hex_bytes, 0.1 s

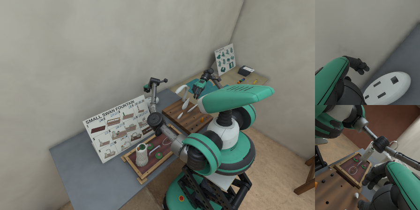R 334 727 905, -25 91 -34, -54 -42 -73, 29, tips 15 24 125, 24 69 125, 6 69 126, -10 40 66, -22 39 60. L -25 799 1008, 1 100 -1, 43 -1 -90, 85, tips 15 3 124, 24 -96 126, 6 -97 125, -10 -40 66, -21 -39 60. Base. Camera 889, 3 67 74, 100 -4 0

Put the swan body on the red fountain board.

800800800800800800B0B80080080080080080080080080080080080080080080080B7ED8998008008001D7800800800800800800800800800800800800800800800800800800
